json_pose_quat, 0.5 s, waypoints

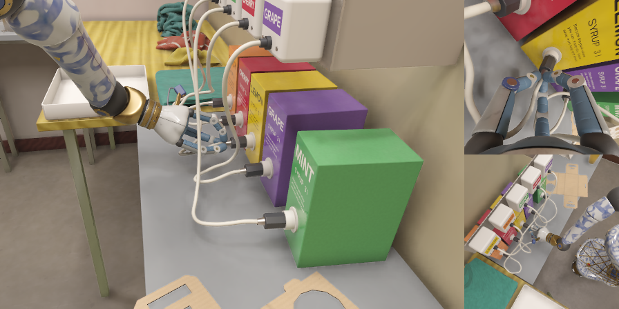R 626 360 67, 89 8 -44, 29 -84 45, 4, tips 0 -10 148, 9 5 144, -8 7 149. Camera 603 -339 474, 6 85 -53, 100 -5 4
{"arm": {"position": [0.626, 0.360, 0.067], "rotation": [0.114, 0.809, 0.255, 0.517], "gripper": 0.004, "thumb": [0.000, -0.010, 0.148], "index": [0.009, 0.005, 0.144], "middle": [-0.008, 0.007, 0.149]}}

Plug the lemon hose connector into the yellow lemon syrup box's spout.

{"arm": {"position": [0.625, 0.360, 0.071], "rotation": [0.113, 0.809, 0.255, 0.517], "gripper": 0.024, "thumb": [0.000, -0.020, 0.146], "index": [0.017, 0.010, 0.147], "middle": [-0.019, 0.011, 0.146]}}
